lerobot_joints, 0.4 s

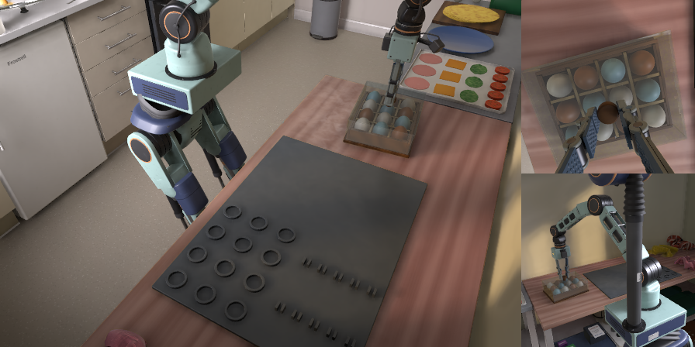R joints -14 39 8 83 -7 59 18, 566 188 112, 0 -1 -100, 10 -100 1, 29. Torso joints 374. Base. Camera 729 -858 720, -36 65 -67, 88 48 0
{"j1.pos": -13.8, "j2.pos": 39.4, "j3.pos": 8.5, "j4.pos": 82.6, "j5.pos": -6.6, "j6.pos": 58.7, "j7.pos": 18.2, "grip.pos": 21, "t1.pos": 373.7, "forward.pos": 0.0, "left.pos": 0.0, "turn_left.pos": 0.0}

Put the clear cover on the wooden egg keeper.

{"j1.pos": -13.2, "j2.pos": 39.4, "j3.pos": 8.7, "j4.pos": 83.1, "j5.pos": -6.2, "j6.pos": 58.2, "j7.pos": 17.6, "grip.pos": 35, "t1.pos": 373.4, "forward.pos": 0.0, "left.pos": 0.0, "turn_left.pos": 0.0}
